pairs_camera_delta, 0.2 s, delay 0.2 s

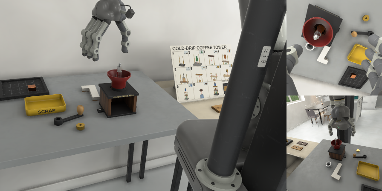R -122 -162 876, -11 90 42, -70 23 -68, 130, tips 0 -78 176, 30 75 178, 0 76 178, -30 75 178. Camera 491, 9 -90 -43

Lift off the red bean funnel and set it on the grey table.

position x=+35 y=+28 z=+43 rotation rx=-0.4 ry=+0.4 rz=+0.0 grip=-1 thumb thumb_x=+0 thumb_y=+0 thumb_z=+0 index index_x=+0 index_y=+0 index_z=+0 middle middle_x=+0 middle_y=+0 middle_z=+0 ring ring_x=+0 ring_y=+0 ring_z=+0
